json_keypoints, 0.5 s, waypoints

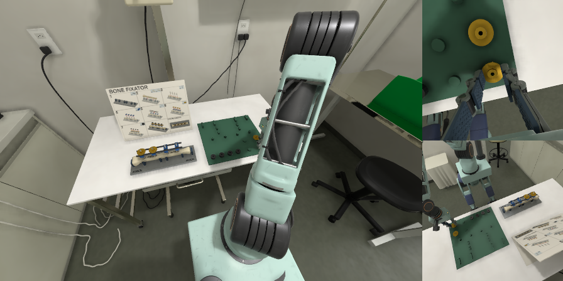R 401 -295 802, 0 -1 -100, -1 -100 1, 32. Base. Camera -5 115 1421, 62 -16 -76, -26 -97 0
{"arm": {"points": [401.3, -293.6, 921.6, 401.6, -268.7, 801.4, 401.3, -320.6, 801.8]}, "base": [0.0, 0.0, 0.000]}

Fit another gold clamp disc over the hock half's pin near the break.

{"arm": {"points": [401.4, -293.5, 920.6, 401.5, -284.7, 800.5, 401.4, -304.7, 800.7]}}
